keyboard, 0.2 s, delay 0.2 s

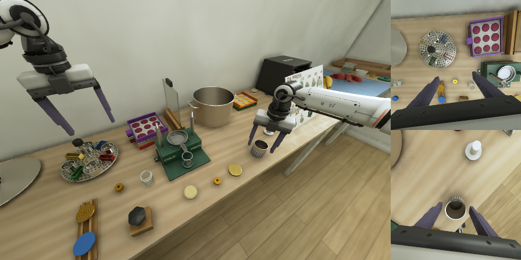R 296 443 395, 0 100 0, 88 0 -48, 84. L -332 262 327, 0 100 0, 82 0 57, 103. Base. Head 0 41. Camera 499, 0 66 75, 100 0 0

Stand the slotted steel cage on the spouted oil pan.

R> x30
